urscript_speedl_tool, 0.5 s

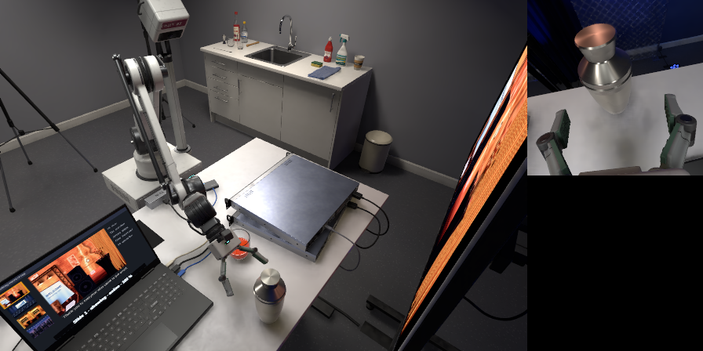R -32 799 516, 61 57 -55, -67 0 -75, 126. Base. Camera 927, 1 62 79, 100 -1 0

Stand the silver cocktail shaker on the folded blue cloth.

speedl(in_tool([0.026, -0.010, 0.125, 0.00, 0.00, 0.00]), a=5)
rq_move(0)
set_base([0.000, 0.000, 0.000])
